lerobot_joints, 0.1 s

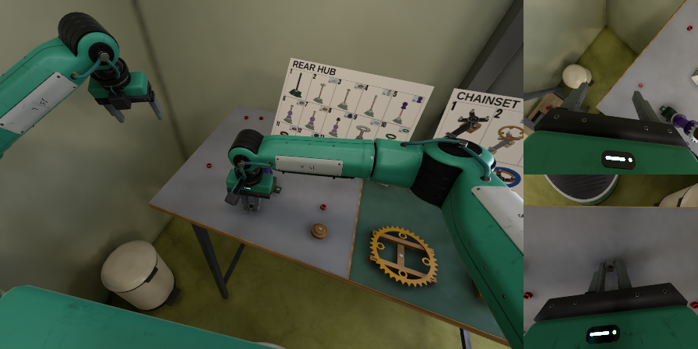R joints 82 1 -96 88 -98 84 -93, 507 126 15, 0 -1 -100, -1 100 -1, 21. L joints 65 65 -45 109 -110 104 54, 583 436 223, 32 12 -94, 35 -94 0, 86. Torso joints 685. Base. Camera 134 19 561, 67 14 -73, 20 -98 0
{"right_j1.pos": 81.9, "right_j2.pos": 1.4, "right_j3.pos": -96.2, "right_j4.pos": 87.8, "right_j5.pos": -97.9, "right_j6.pos": 83.8, "right_j7.pos": -93.2, "right_grip.pos": 19, "left_j1.pos": 65.4, "left_j2.pos": 65.3, "left_j3.pos": -44.7, "left_j4.pos": 109.5, "left_j5.pos": -110.3, "left_j6.pos": 103.8, "left_j7.pos": 53.8, "left_grip.pos": 78, "t1.pos": 685.1, "forward.pos": 0.0, "left.pos": 0.0, "turn_left.pos": 0.0}

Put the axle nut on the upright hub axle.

{"right_j1.pos": 82.4, "right_j2.pos": 1.6, "right_j3.pos": -95.7, "right_j4.pos": 88.3, "right_j5.pos": -97.6, "right_j6.pos": 84.0, "right_j7.pos": -93.3, "right_grip.pos": 0, "left_j1.pos": 65.4, "left_j2.pos": 65.3, "left_j3.pos": -44.7, "left_j4.pos": 109.5, "left_j5.pos": -110.3, "left_j6.pos": 103.8, "left_j7.pos": 53.9, "left_grip.pos": 78, "t1.pos": 685.3, "forward.pos": 0.0, "left.pos": 0.1, "turn_left.pos": 0.0}
